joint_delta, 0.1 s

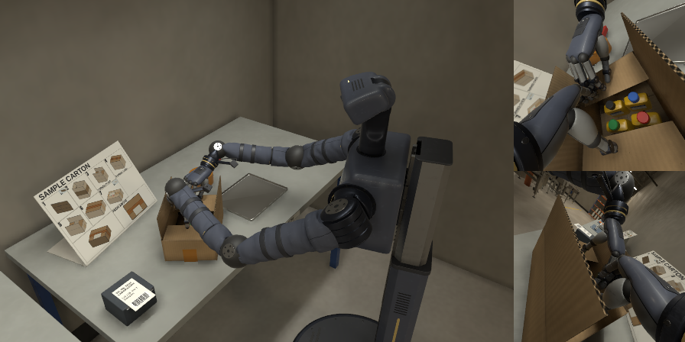R joints 56 17 -38 53 92 -67 -66, 672 -58 116, 10 37 -92, 23 89 38, 12, tips 16 31 125, 21 59 125, 4 57 125, -13 60 122, -28 62 109. L joints 59 8 -41 59 57 -71 -28, 671 20 106, 0 0 -100, -54 84 0, 96, tips 17 9 123, 21 -104 125, 4 -108 125, -13 -107 122, -28 -103 103. Torso joints 654. Base. Camera -32 1081 1088, 31 -78 -54, -94 -35 -2

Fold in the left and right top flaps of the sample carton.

R499519501536495495529504t499499501i500500500m501508502r500500500l500500500 L501498498497501501497500t498498501i502493498m500502501r500500500l500499500 B500500500
